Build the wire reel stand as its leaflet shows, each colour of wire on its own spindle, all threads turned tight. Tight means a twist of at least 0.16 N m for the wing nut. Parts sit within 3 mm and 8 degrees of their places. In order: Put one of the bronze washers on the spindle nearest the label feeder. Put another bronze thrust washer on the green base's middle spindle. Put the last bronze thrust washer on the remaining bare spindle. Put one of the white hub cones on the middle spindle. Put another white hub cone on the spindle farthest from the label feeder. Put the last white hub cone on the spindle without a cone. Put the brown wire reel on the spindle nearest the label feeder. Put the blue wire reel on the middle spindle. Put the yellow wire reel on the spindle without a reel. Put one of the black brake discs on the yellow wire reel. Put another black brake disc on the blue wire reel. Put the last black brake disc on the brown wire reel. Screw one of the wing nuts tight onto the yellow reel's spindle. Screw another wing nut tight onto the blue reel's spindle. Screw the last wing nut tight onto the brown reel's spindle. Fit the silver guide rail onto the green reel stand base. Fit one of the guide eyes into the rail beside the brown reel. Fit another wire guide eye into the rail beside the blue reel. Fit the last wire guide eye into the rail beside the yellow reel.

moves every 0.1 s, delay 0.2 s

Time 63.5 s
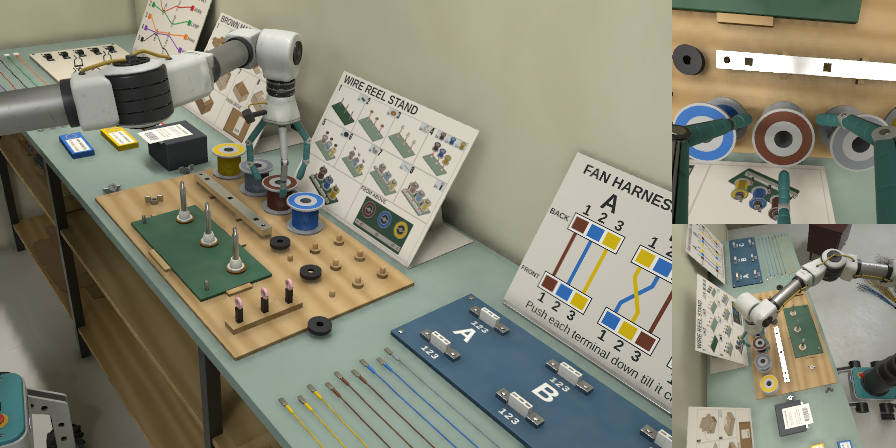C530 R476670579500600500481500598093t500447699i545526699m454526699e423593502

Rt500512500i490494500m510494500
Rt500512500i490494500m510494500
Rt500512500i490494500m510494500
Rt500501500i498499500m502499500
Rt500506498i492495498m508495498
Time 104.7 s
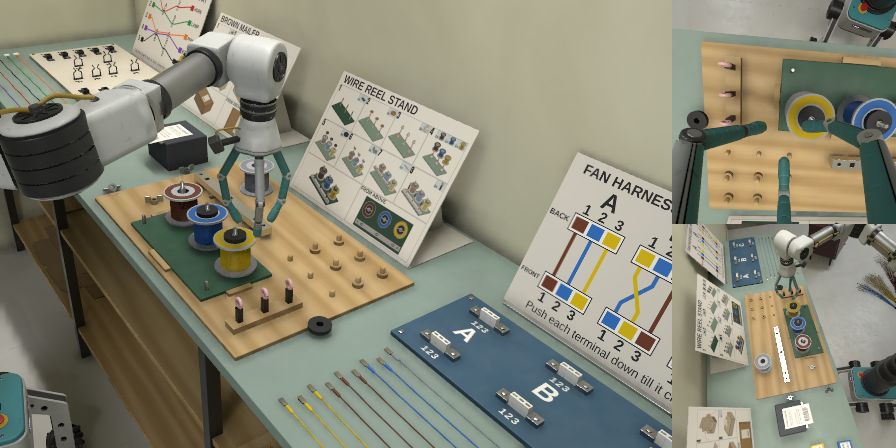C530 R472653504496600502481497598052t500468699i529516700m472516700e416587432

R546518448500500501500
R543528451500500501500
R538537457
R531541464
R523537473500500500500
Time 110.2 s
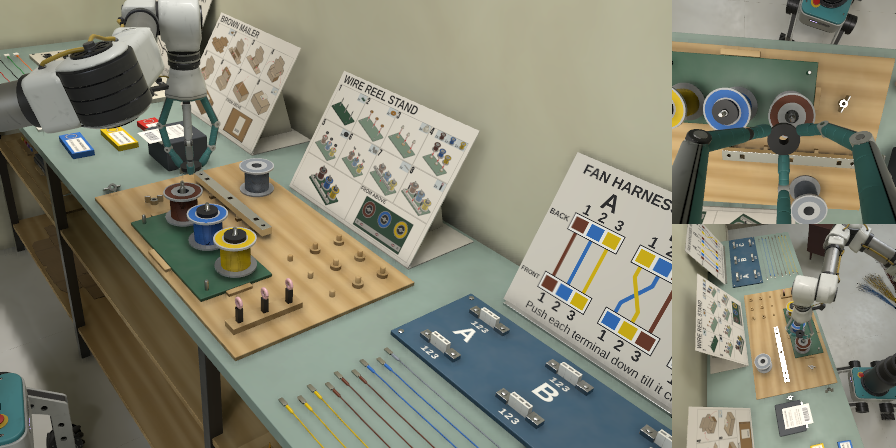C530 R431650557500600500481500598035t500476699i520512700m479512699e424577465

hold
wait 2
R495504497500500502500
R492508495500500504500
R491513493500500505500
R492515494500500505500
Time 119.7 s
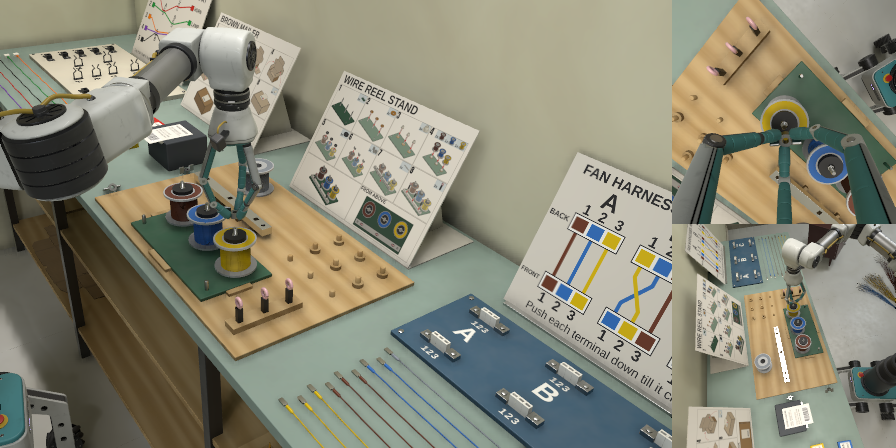C530 R460652514501600500422501563012t500490699i512507699m489507700e417587433

R498510498
R498509499
R498509500
R499508500500504500500
R499505501501523500500
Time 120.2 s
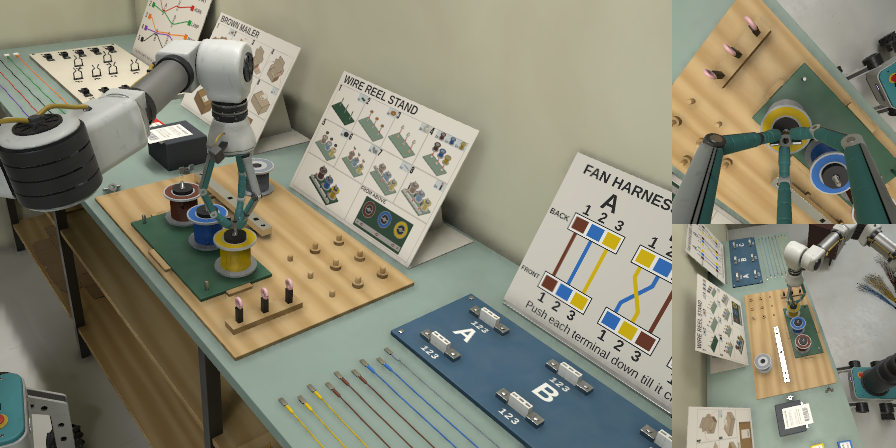C530 R460657512502600501422501563012t500490699i512507699m489507700e416590430

R499502501501546500500e500500500
R499500501502564500500
R499499501501573500500i482494493m514491494
R499499501502576501500t500512496i480494492m514490494e499497499
R499499501502577501500t500513495i478494492m515489493
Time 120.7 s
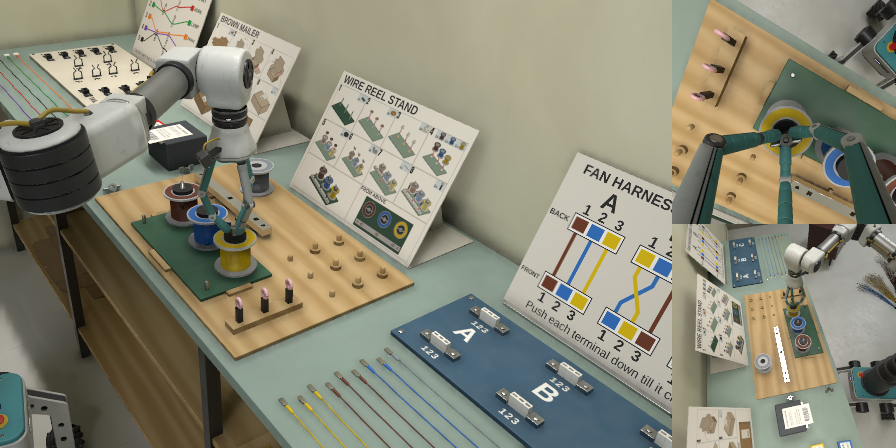C530 R461659512502600501450500586012t500490699i513505699m490508700e416590430

R499499501502578500500m515488493
R499499501501574500500t500510496i483496494m511491495e499497499
R500498502501555500500t500503499i494499498m504497498
R500497502501533500500t500499500i501500500m500501500
R499496502500515501500i501501500m499501500
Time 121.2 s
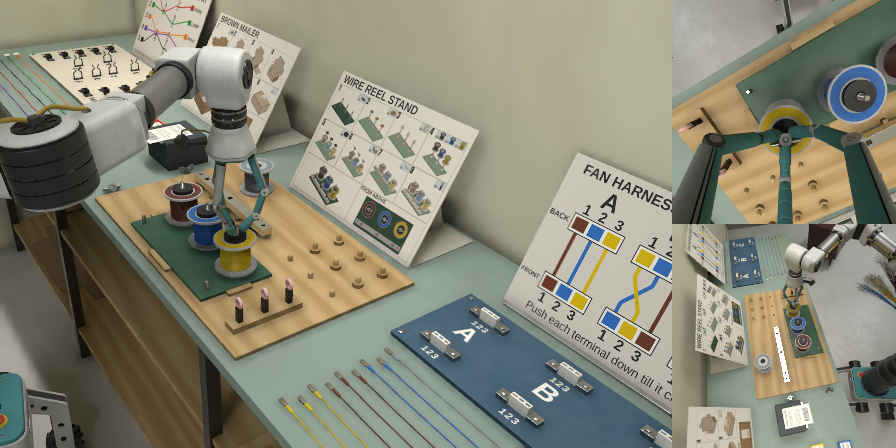C530 R460659512502600501546499589012t500489699i513505699m491507699e416589430

R498495504500505502500t500499500i501503500m498501500
R498495511499501503500t500499500i501503500m498501500
R499496519497500504500t500494500i504506500m495503500
R503500527494500506500t500488499i510510500m491504500
R508503531491500508500t500482499i514512500m487506500
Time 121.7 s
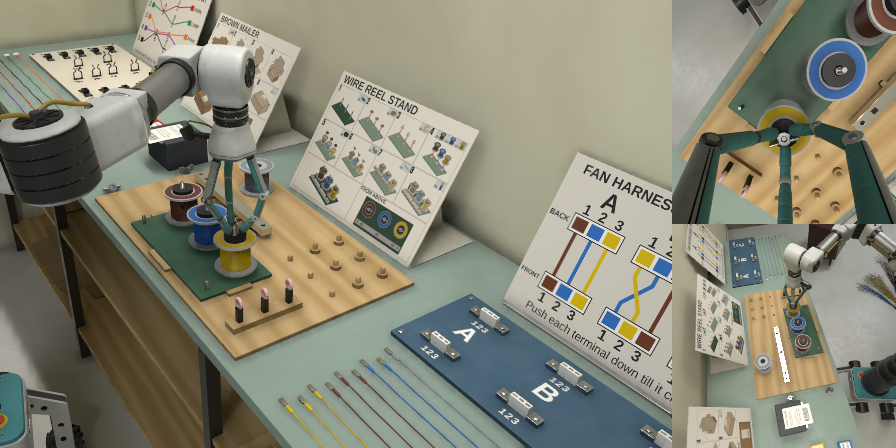C530 R460658513500600500569500572018t500485700i516505699m488509700e416588432

R515507531488500512500t500480499i514510500m485507500
R520508528485500514500t500485500i513508500m485508500
R516507520488500512500t500488500i512507500m485508500
Ri507504500m490505500
Rt500497500i502501500
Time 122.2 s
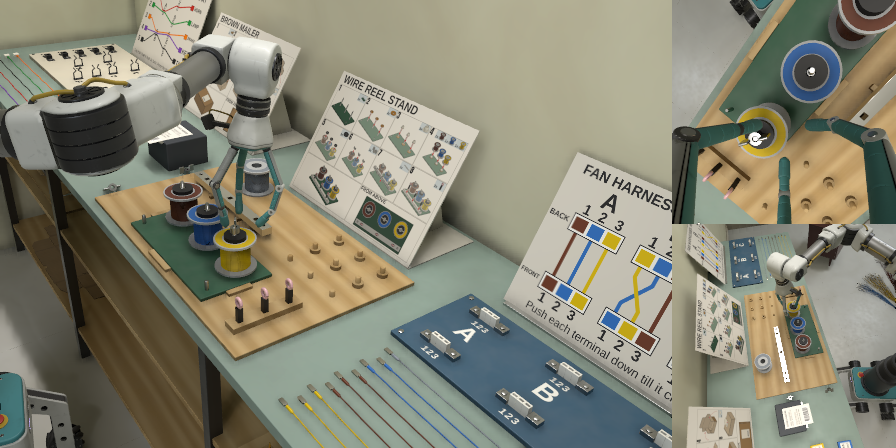C530 R463660522488599488569517571064t500460699i534520699m470518700e424587452

hold
hold
hold
R505499503
R512499504500499500500e502500514
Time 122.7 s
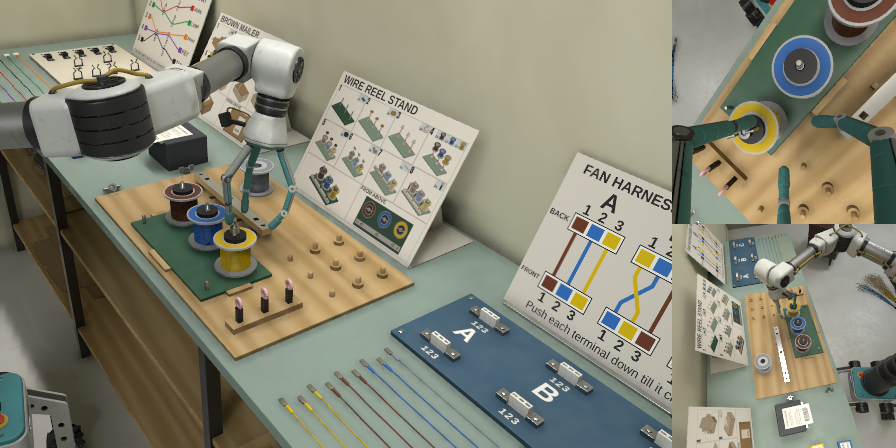C530 R465661524482597482567526570080t500454699i540523699m460523700e426588462

R518499501
R520499495
R516499488
R510499482t500503500
R502499478
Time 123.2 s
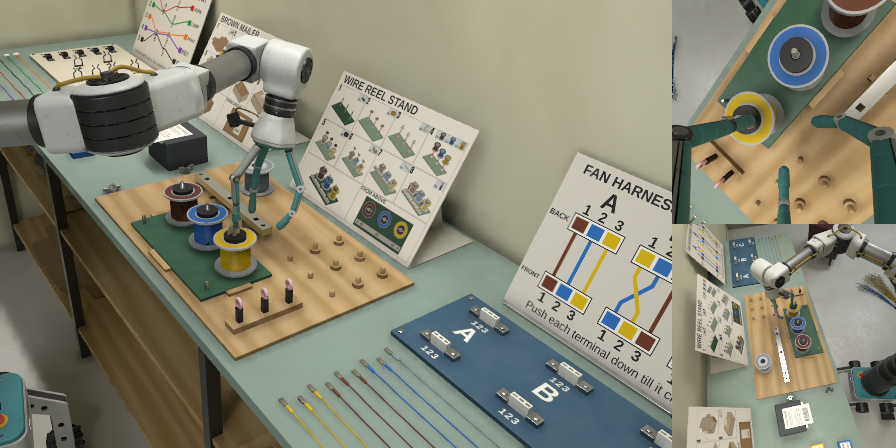C530 R470661525482597482567526570081t500451699i540523699m460523700e426587465

R495499478
R487499482
R481499488
R477499496t500495501
R476499504t500494501
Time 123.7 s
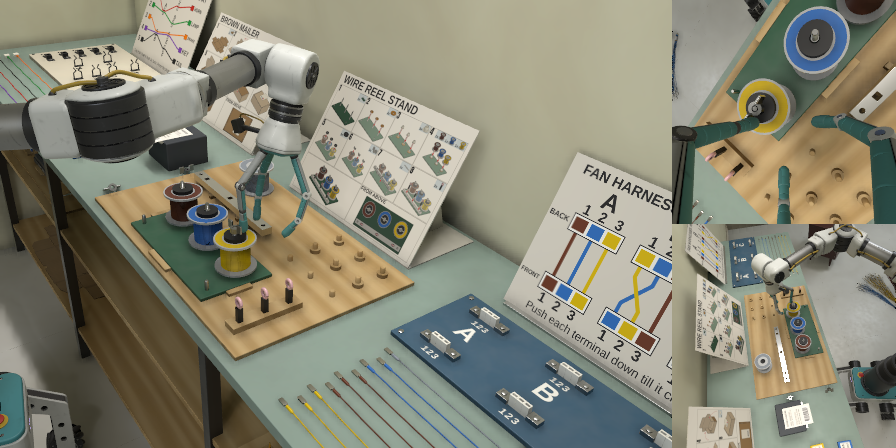C530 R471661518482597482567526570077t500458699i540523699m460523700e425588460

R480499512t500494501e500496502
R485499519t500495500e502497511
R494499523
R501498524
R510499519
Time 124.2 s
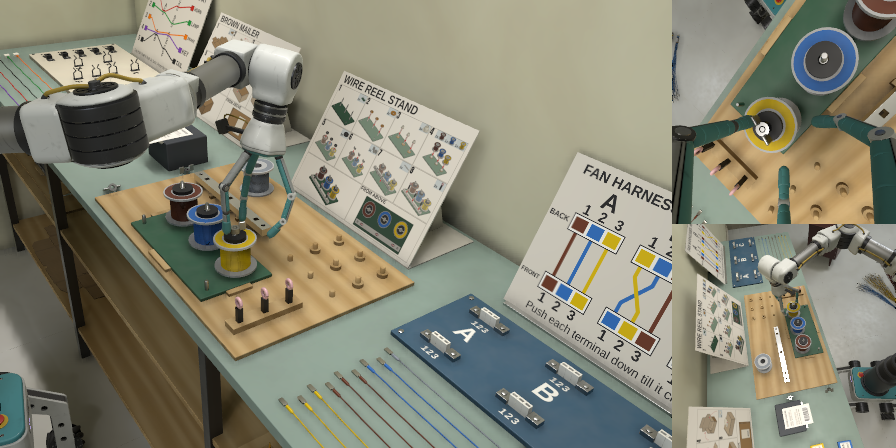C530 R465661518482597481566526570081t500452700i540523699m460523700e425587456

R515499514t500503500
R519499505t500505500
R520498498t500507500
R517498489t500508500
R512499482t500507499
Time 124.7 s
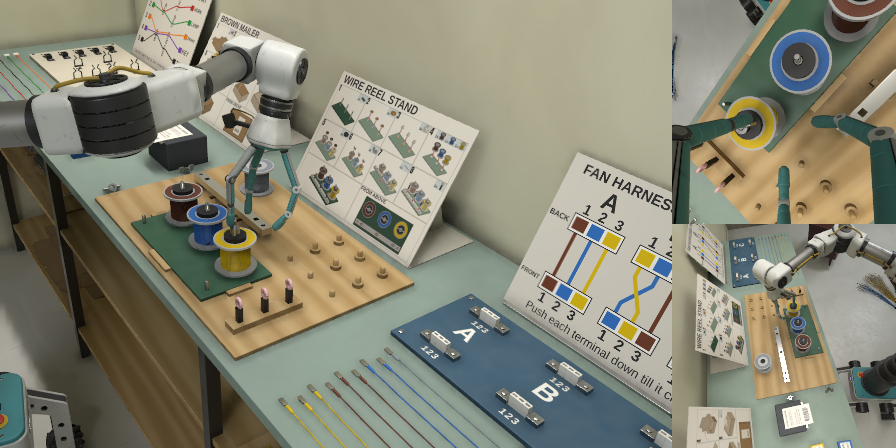C530 R468662525482597482566526570084t500448700i540523699m460523700e426587464

R504499478t500504499
R496499477
R488499481t500499500
R482499486t500497501
R478499495t500495501e497496486
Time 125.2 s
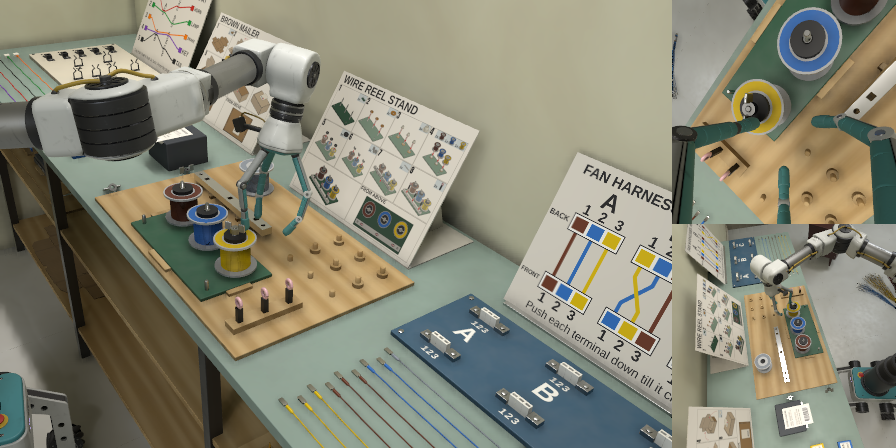C530 R472662520482597482567526570077t500458699i540523699m460523700e426588462

R477499503t500492501e497497490
R479499512t500492501
R484499519t500494500
R492499523
R500499524t500498500
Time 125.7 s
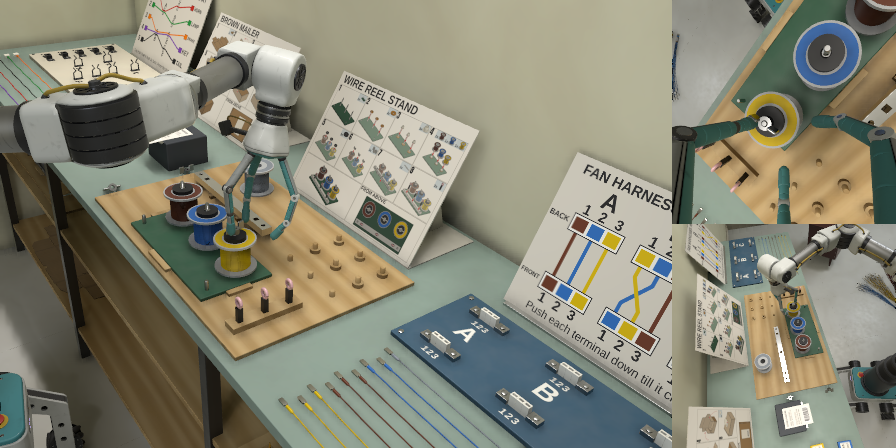C530 R466662517482597482566525570079t500455700i540523699m460523700e425587455

R508498520t500501500
R514498515t500503500
R519499506t500505500
R520499499t500506499
R518499490t500508499
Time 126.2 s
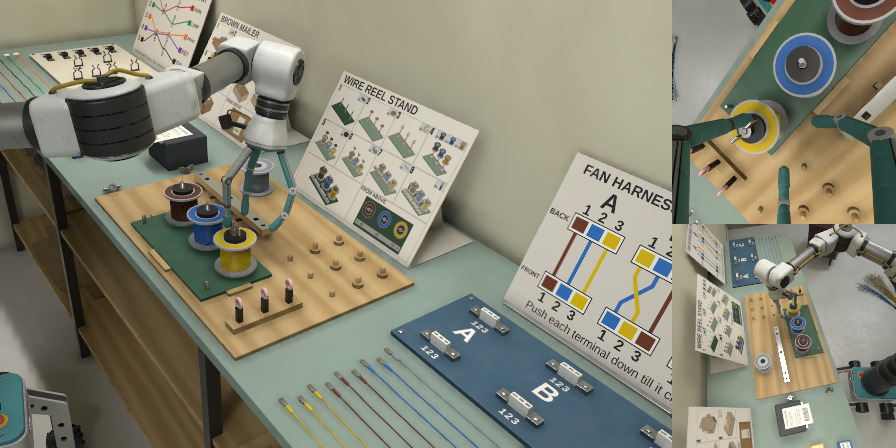C530 R466662524482597482566526570084t500448700i540523699m460523700e426587462

R513499483t500508499
R505499479t500505500
R497499477e497498481
R489499480
R482499485t500497501
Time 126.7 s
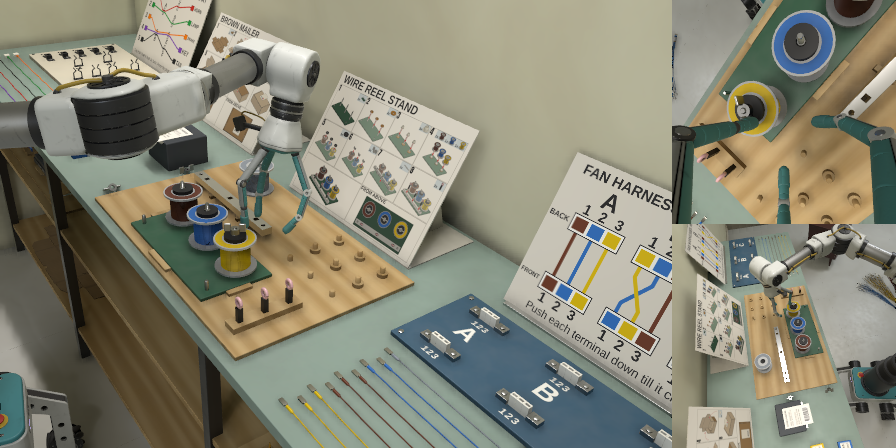C530 R472662522482597482567526570077t500457699i540523699m460523700e426589464

R478499494t500495501
R477499502t500492501
R479499511t500492501
R484499518t500494500
R491499523t500495500
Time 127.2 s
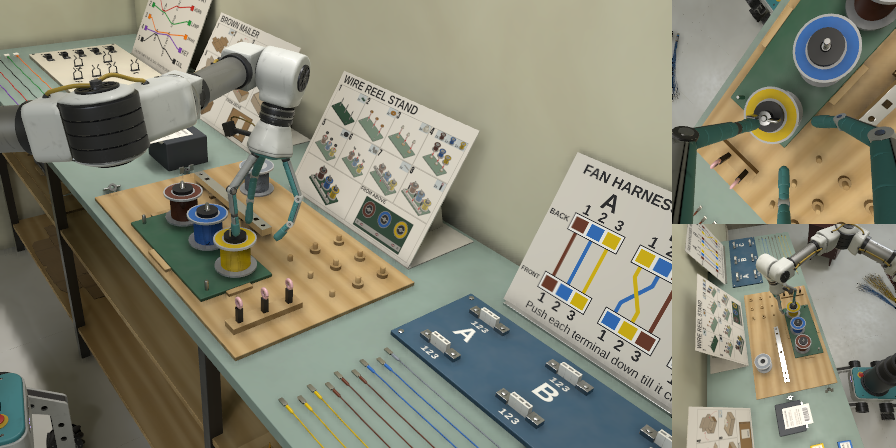C530 R467662516482597482567526570078t500457700i540523699m460523700e425587456

R499499524
R507498521
R514498516t500503500
R518499508t500505500
R520499500t500507499
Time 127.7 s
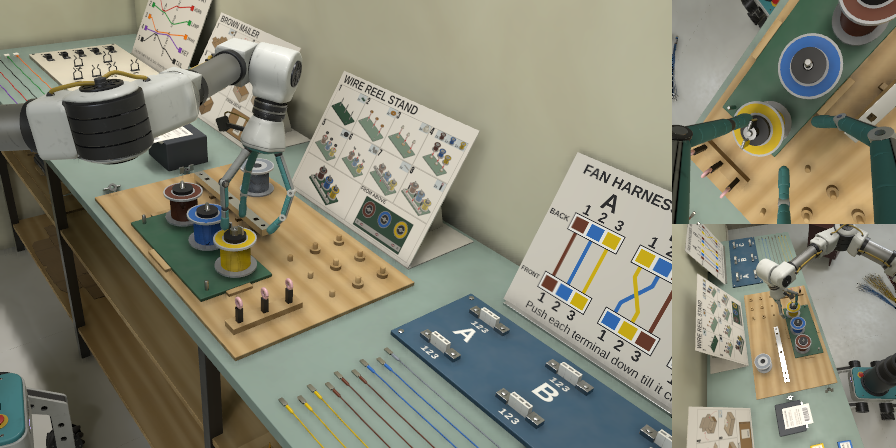C530 R465662523482597481566526570084t500448700i540523699m460523700e425588460

R518499491t500508499
R514499484t500508499
R506499479t500505500e498498488
R498499477e497497482
R490499480e496499478
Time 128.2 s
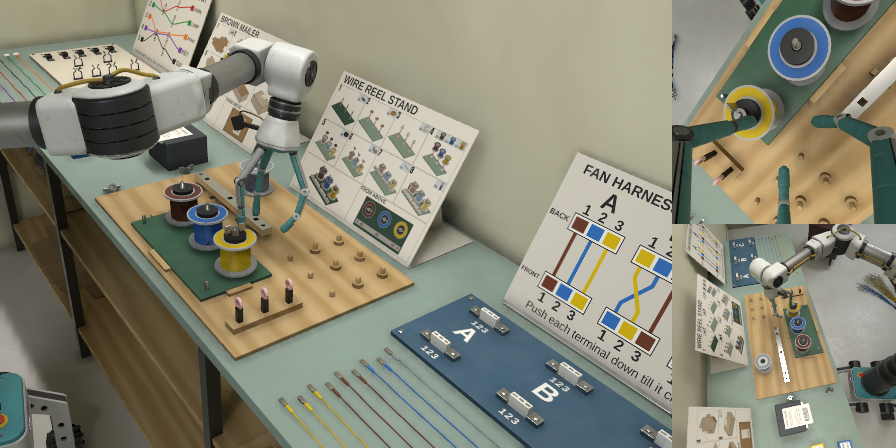C530 R471662524482597482567526570079t500455699i540523699m460523700e426589465

R483499484t500497500e496499478
R479499493t500495500e497501483
R478499499500499499500t500493501
R480497499503497496500t500492501
R483495495507495493500t500493501
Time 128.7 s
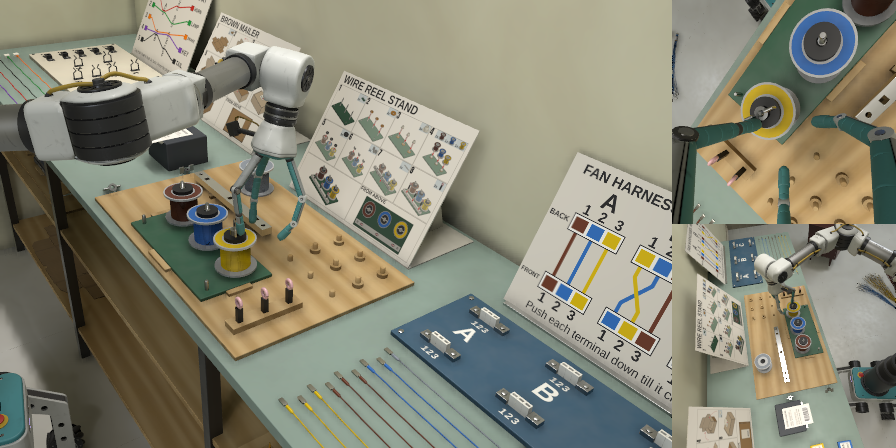C530 R469662517482597482567526570075t500460699i540523699m460523700e425587457

R485493492511493490500
R485492490513491489500t500502500i498498500m502499500
R486492491512490490500t500511500i493496500m507496500
R486494492510489492500t500512500i490494500m510494500
R487495492507490495500t500512500i490494500m510494500
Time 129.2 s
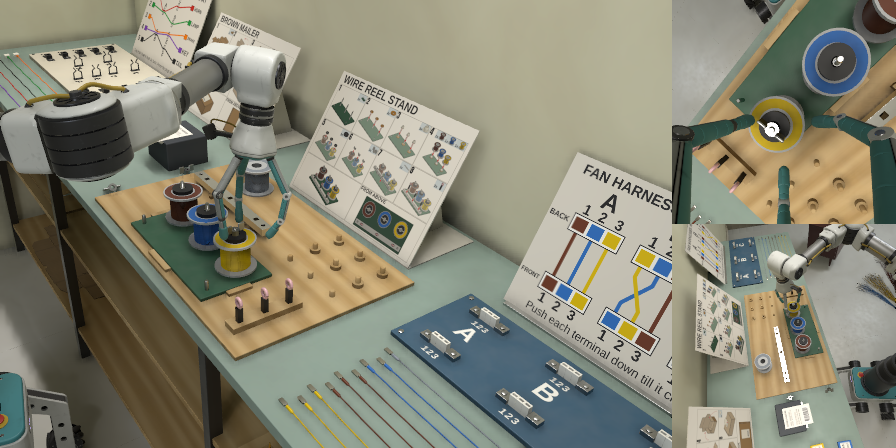C530 R464661515492599490563513576081t500452700i540523699m460523700e421587444

R489496493505490497500t500513500i490494500m511494500
R492498496503492498500t500513500i490494500m511494500
R495499499502494499500t500513500i490494500m511494500
Rt500513500i490494500m511494500
R499500501500498500500t500500499i490494500m509495500
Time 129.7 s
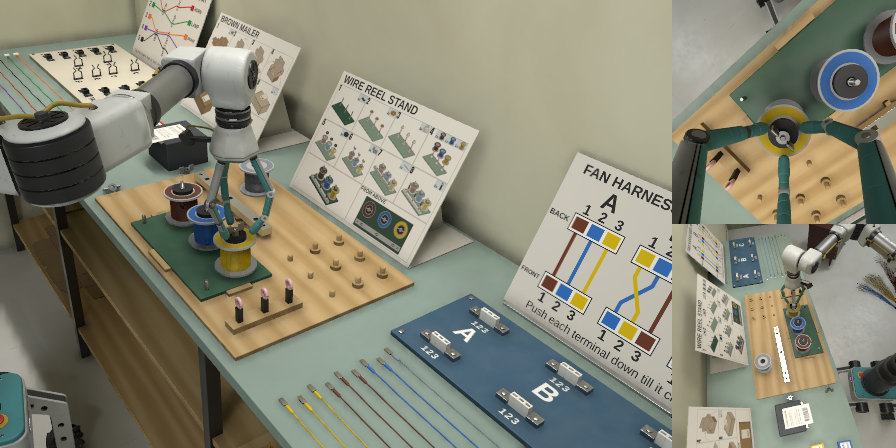C530 R460660512500600500553500585042t500474700i524514699m476514700e417589432

Rt500507498i494497498m506496498
Rt500514496i488493495m512493495
Rt500519495i485491493m516491493
Rt500513496i488493495m513493495
R498498501500503500500t500513495i485491494m515491494
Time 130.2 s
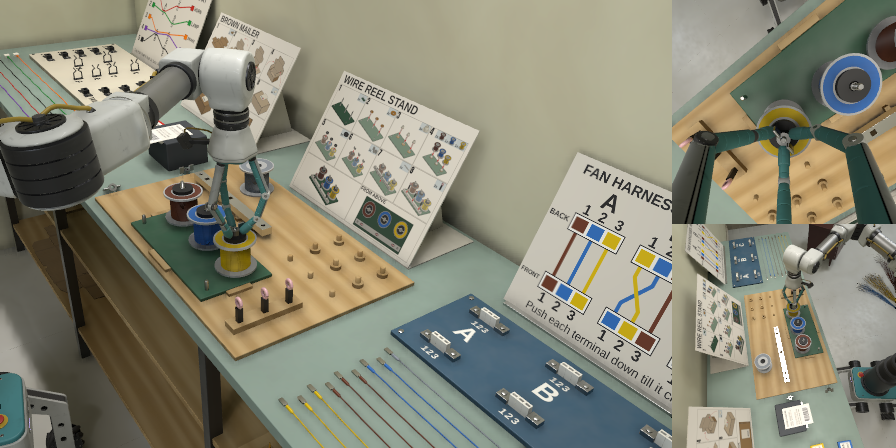C530 R460660512500600500550500587015t500484699i512507698m489506698e416590431

R498498501500518500500t500515495i483489493m516490493e500497501
R498498501500536500500
R498498501500551500500
R498498502500559500500t500514495
R498498502501562500500e499498499
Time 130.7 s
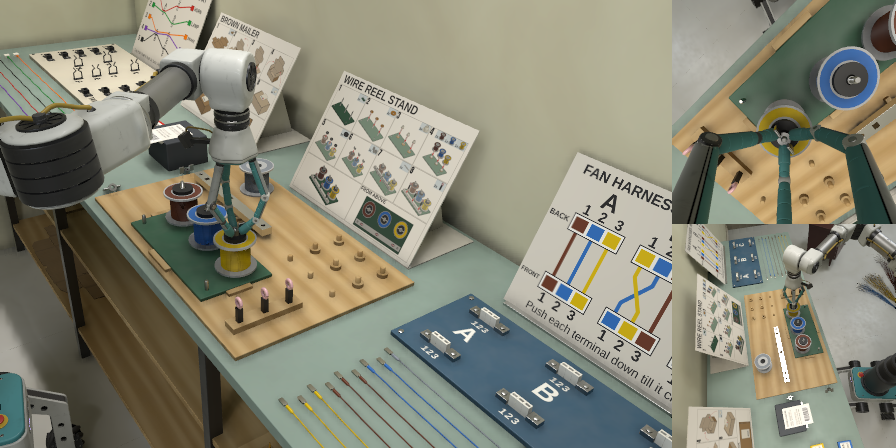C530 R460660512500600500562500579012t500487698i511507698m491506698e416589431

R498498502501561500500
R497497503501551500500i480491492m513488493
R497498504500540500500i479493492m510487494
R498498505500531500500
R498497506500526499500i476495492m509489495
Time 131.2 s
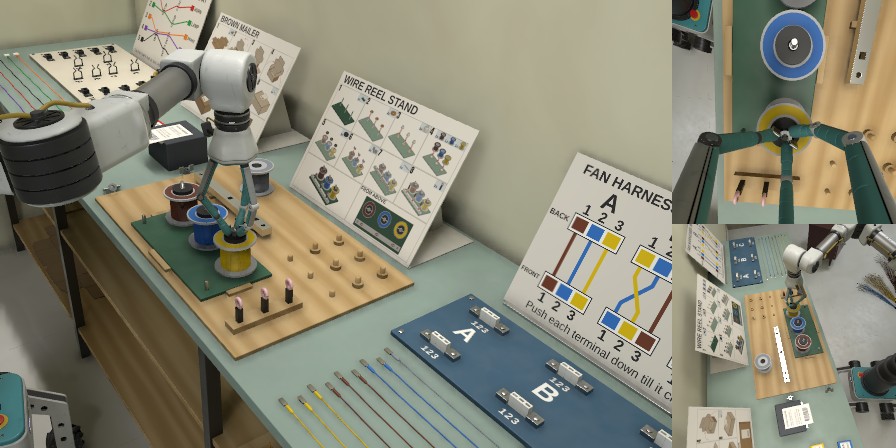C530 R460660511500600500599500514012t500487698i515504699m494507697e416588431

R499499502500499500500
Ri475496491m509492495
hold
hold
Rt501512496m511493495
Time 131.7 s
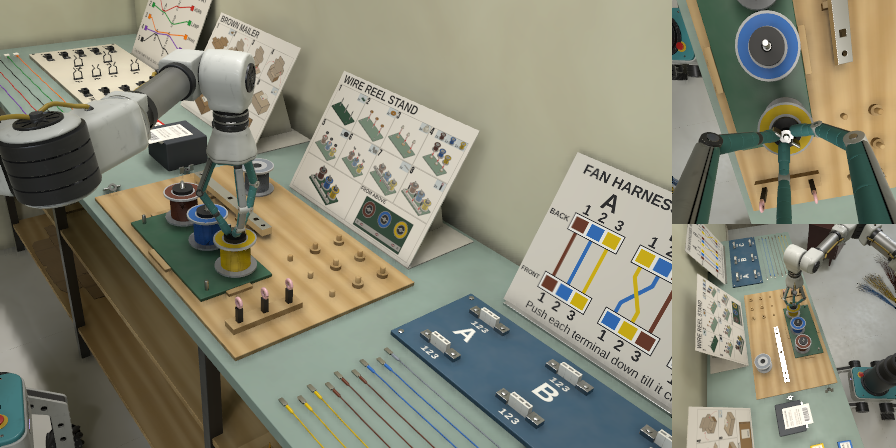C530 R460660511500600500600500494011t500489698i516506699m493504697e416588431

Rt501510497i479493493m510494496
R499498502500498500500t500505498i490497497m505497498
R499497502500494500500t500499500i500500501m499500500
R499497502500493500500i501501500
Rt500498500i501501500m498501500
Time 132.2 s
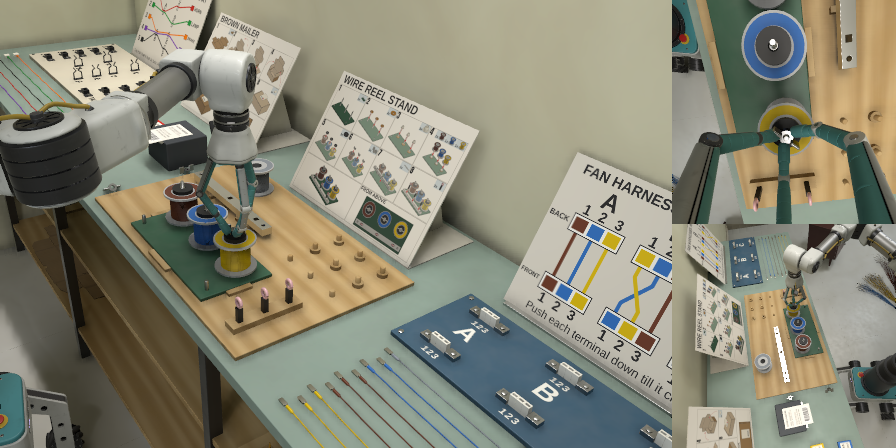C530 R460660511500600499600500499012t500488698i516506699m492504697e416588431

R499490502t500498500i501501499m498501500
R498480502t500499500i500500499m500501500
R494473513500494500500t500493500i505503500m493504501e502488508
R489472528500486500500t500485501i510507501m487508502e506485517
R483480546500476500500t500477501i513509501m483510502
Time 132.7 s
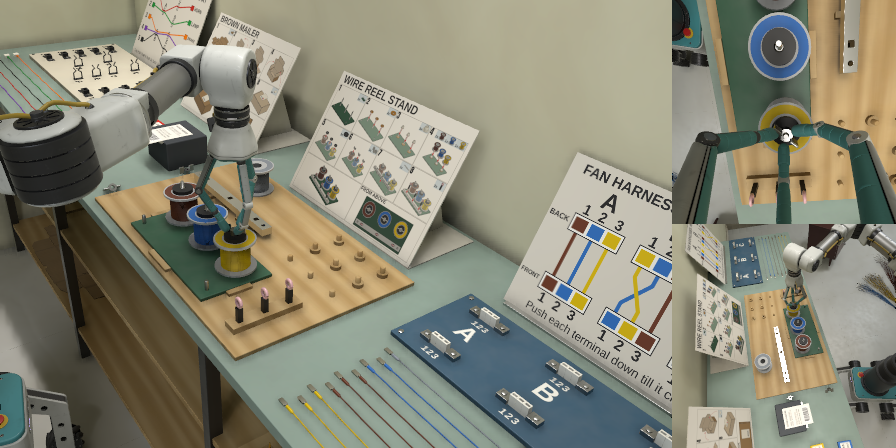C530 R460658511499600499600501504017t500485698i517508698m490506697e416588431

R478491559500468500500t500486501i508506501m487507501
R475500567500463500500t500496500i503503500
R472505571500461500500m497502500e518500551
R472506573501460500500t500502500e516499553
R472507573501460500500
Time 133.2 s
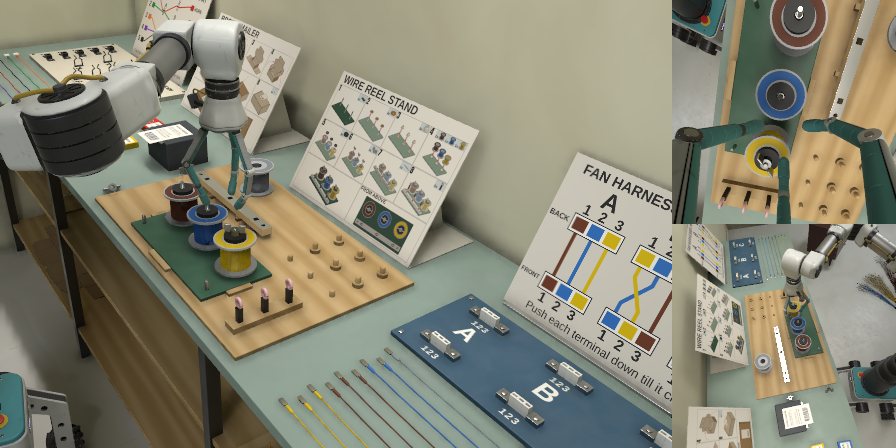C530 R453653530500600499592501538055t500465699i529517700m471516699e420584442

R472507573501460500500
R472507572501460500500
R472506573501460500500
R471507573501460500500e504507565
R471507573501460500500e500506565
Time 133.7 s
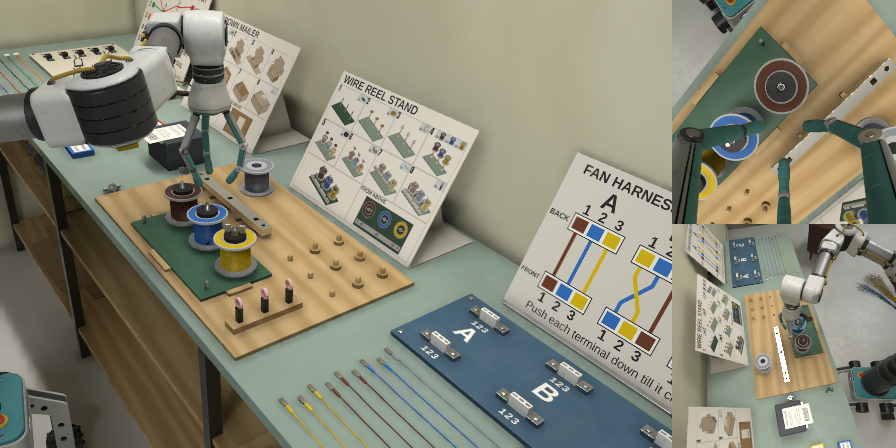C530 R442656557500600499560501580055t500466699i529517699m471517699e425584465

R471507573501460500500e496505565
R472507573501460500500
R472507573501460499500
R472508573501459499500
R472510572501459499500
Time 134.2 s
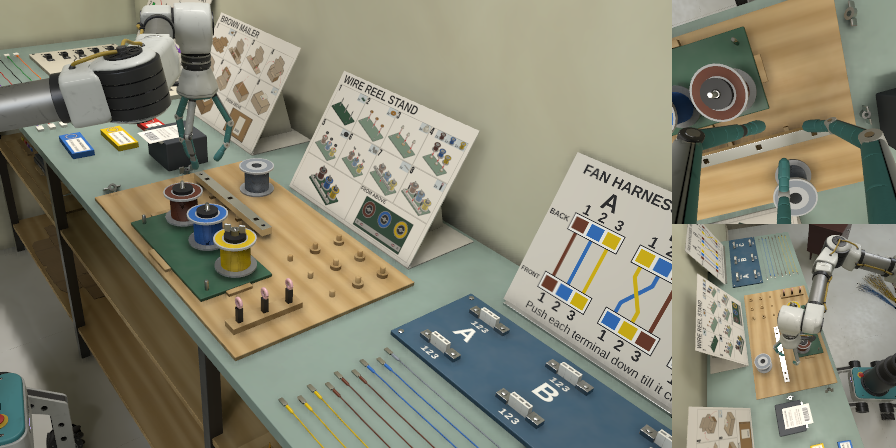C530 R431659585499600500511500599055t500466699i529517699m471517699e425586491

R473516567501459499500e479515564
R476525561501460500500e478520557
R481529548501466499500e481520545
R486528534501473500500e485519532
R491521520501483499500
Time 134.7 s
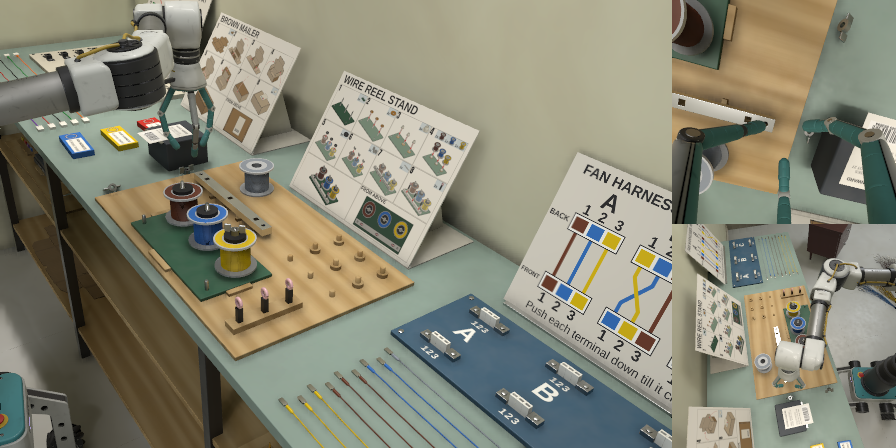C530 R421665611499600500458500591055t500466699i529517699m471517699e417591517

hold
hold
hold
hold
hold
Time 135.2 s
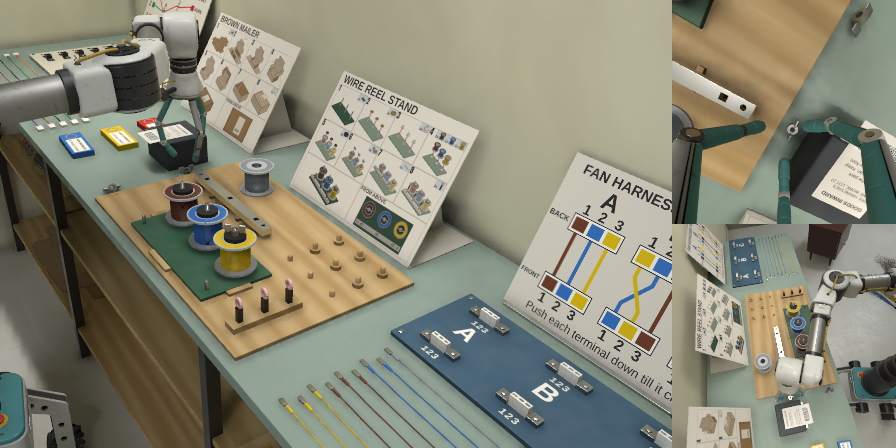C530 R418672618500600501441499581055t500466699i529517699m471517699e413596525

hold
hold
hold
R499499499
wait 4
R498505500500499500500
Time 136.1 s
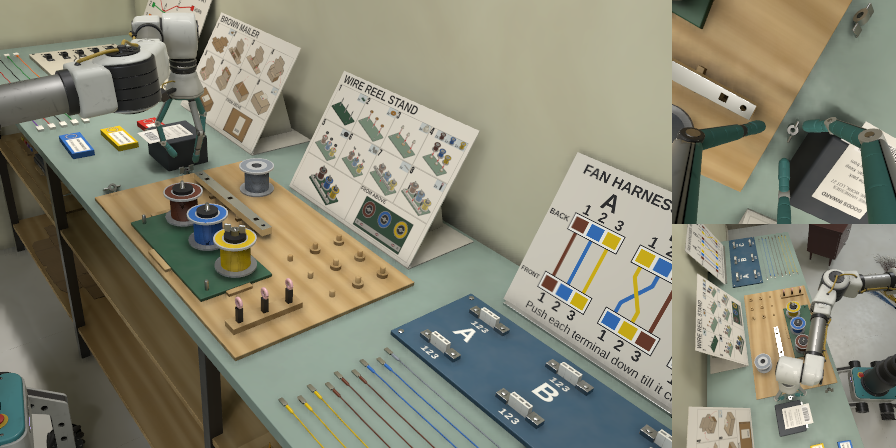C530 R418672617500600501441499581055t500466699i529517699m471517699e413596525

R498510500500498500500
R497515500
R498515500500498500500
R498515500
R498514500
R499514500
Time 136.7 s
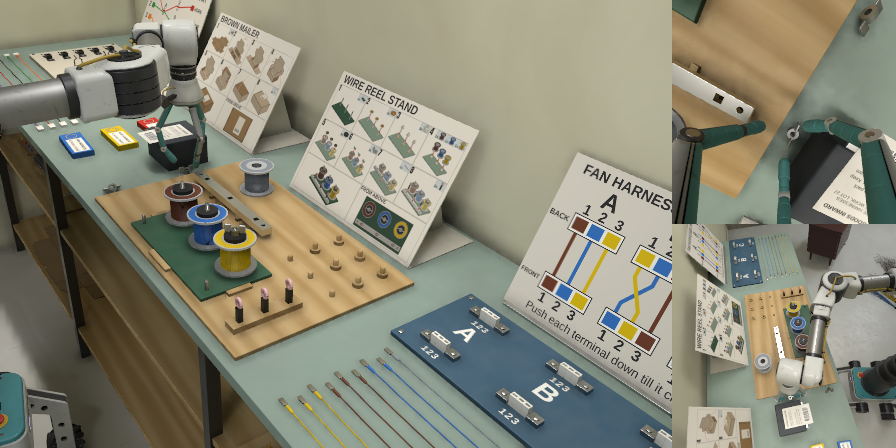C530 R418676617500600501440499580055t500466699i529517699m471517699e413598525

R499512500t500503500i498499500m502499500
R499509500t500508500i493496500m507496500
R498506500t500512500i490494500m510494500
Rt500502500i497499500m502499500
Rt500502499i493497498m506497498
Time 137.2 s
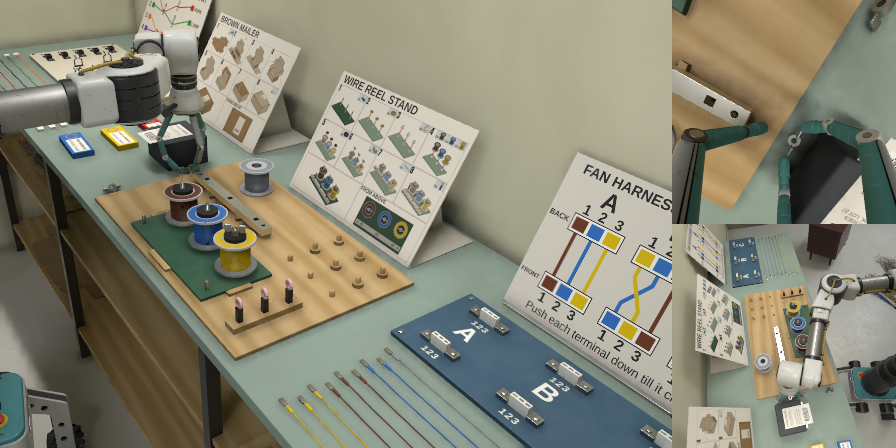C530 R418681617500600501439499579045t500472699i526514700m475515699e414601525

Rt500501499m507497498
Rt500506499i491496498m510496498
Rt500505499i494497499m506497499
Rt500505499i495497499m504498499
Rt500497501i503501502m497502502
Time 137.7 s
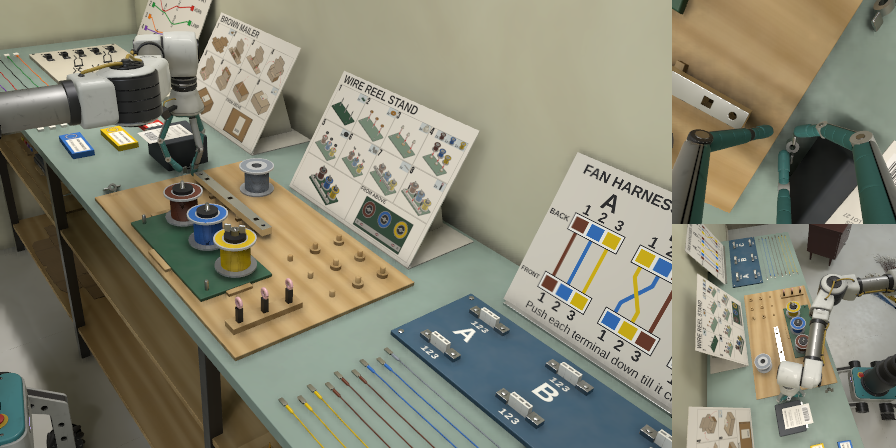C530 R418682617500600501439499579028t500479698i517510698m483510698e414602524

Rt500501500i498499500m502499500
Rt500497502i503502502m497502502
R499499501t500503500i496498499m503498499
R499498502501500501500t500499501i503502501m497501501
R499498504503500502500t500502501i500500501m501500501
R499498505505501504500t500502500i498499500m502499500
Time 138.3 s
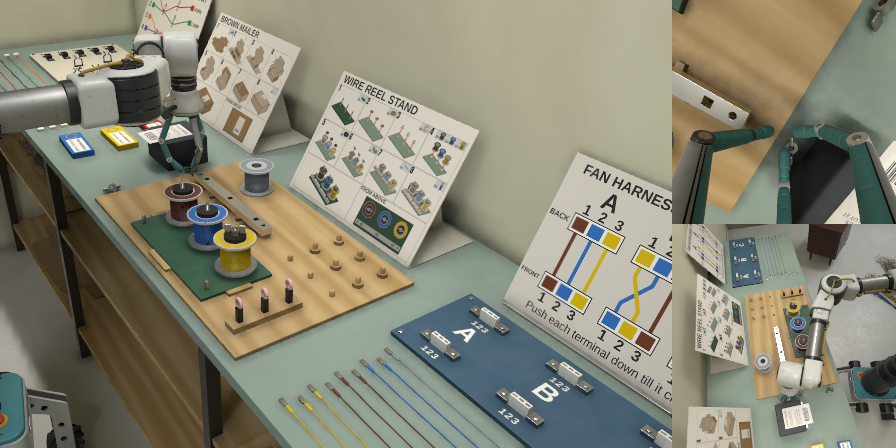C530 R418682617500600501439499579026t500479699i516509699m483510699e414602524

R499499506507501505500t500504499i494497499m505497499
R499499506509500505500t500503500i497498500m503498500
R498500506510500505500t500503499i497498499m503499499
R498501505511500503500t500500501i501500501m500501501e510507481
R498502504511500501500t500500501
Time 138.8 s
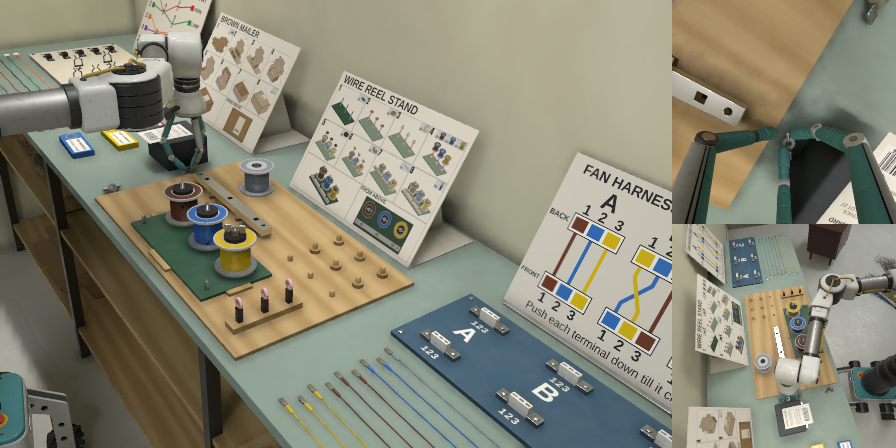C530 R418681619495600507440491580018t500484699i513507699m487507698e415604522

R498503503509500499500t500500501i501501501m499500501
R497503502507501498500
R497503501505501497500
R497502500504501497500
hold
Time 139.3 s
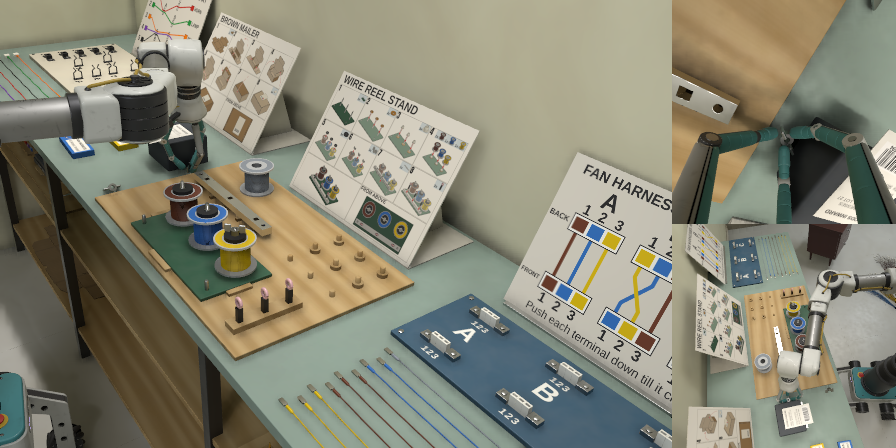C530 R417682622493598520440480578018t500485700i513508700m487508699e419606515

hold
hold
hold
hold
R494499497t500501500i499499500m501500501
R489499493
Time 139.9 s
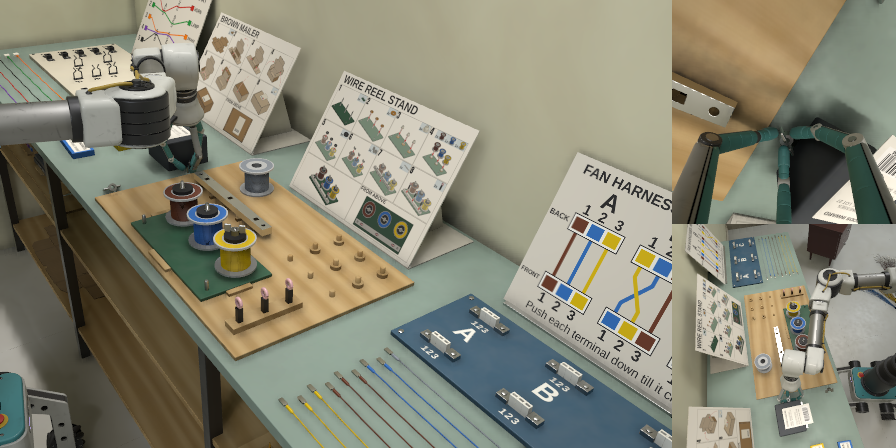C530 R417683622496597524440478577018t500485700i513508700m487507699e420606513

R484499490m502500500
R482499488500499500500
R481500488m502499499
R481500488500500500500
R481500490500504500500
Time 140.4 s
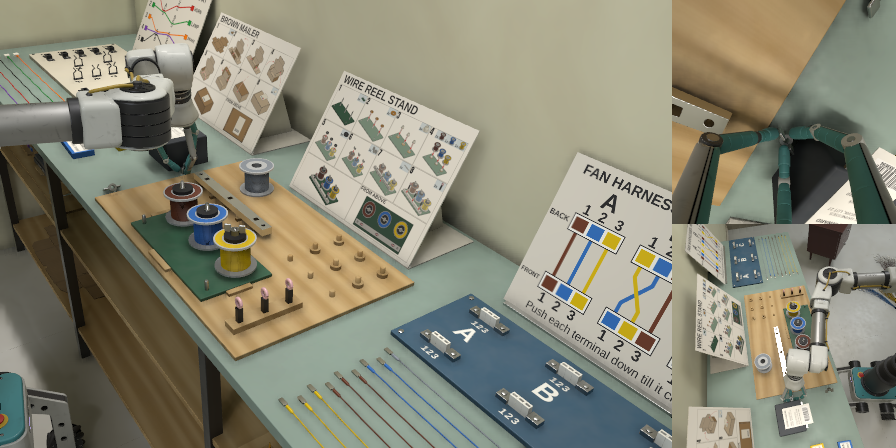C530 R414683619496597524440478577016t500486700i513507700m487508700e421606510

R483499491499509500500
R483499491499515500500
R482499491499520500500i500501500e501497496
R482500491500522500500e501497496
R483499492500522500500
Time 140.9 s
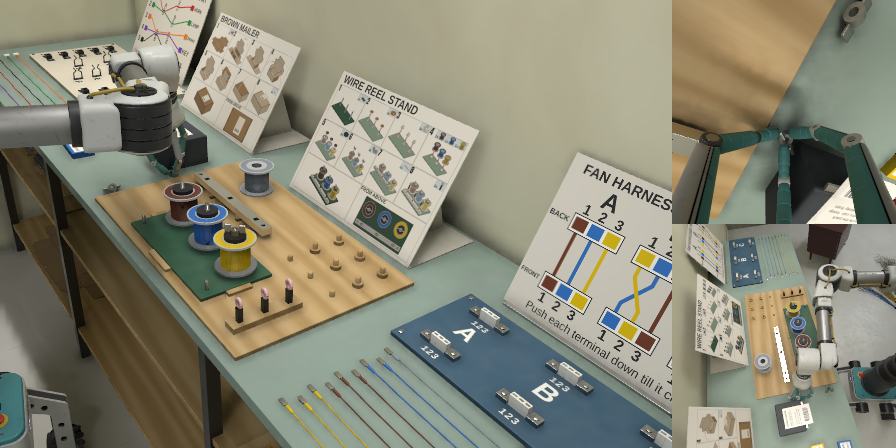C530 R407683615497597524446479581016t500486700i513507700m487507700e422607507

R485500494500519500500
R489500496500515500500t500498500i501501500m499501500
R492500498t500492500i506503500m494504500
R495499499498506500500m493504500
R497499502494503502500m494504500
